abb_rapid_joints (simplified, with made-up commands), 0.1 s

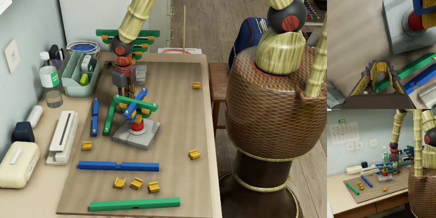R joints 6 32 39 82 1 26 -151, 602 -54 39, 1 0 -100, 57 82 1, 29. Torso joints 265. Camera 493 1158 955, -3 -79 -61, -100 4 0
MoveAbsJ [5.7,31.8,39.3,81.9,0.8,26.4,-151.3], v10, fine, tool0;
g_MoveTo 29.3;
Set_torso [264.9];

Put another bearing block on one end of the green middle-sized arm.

MoveAbsJ [5.7,31.0,39.1,82.5,0.8,26.9,-151.4], v40, fine, tool0;
g_MoveTo 1.4;
